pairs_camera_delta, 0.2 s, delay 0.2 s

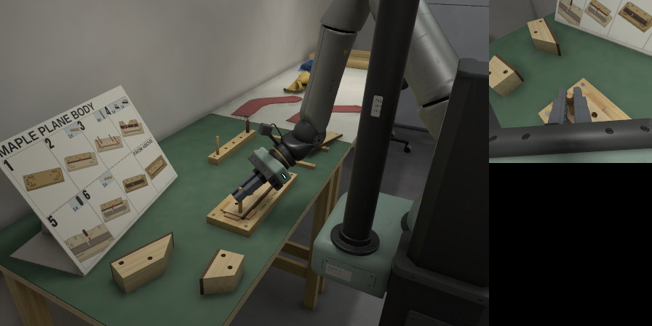R -15 74 884, -76 65 -2, -40 -43 81, 8. Camera 1365, 1 -88 -47

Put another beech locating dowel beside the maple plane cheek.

position x=+0 y=+8 z=+4 grip=-8
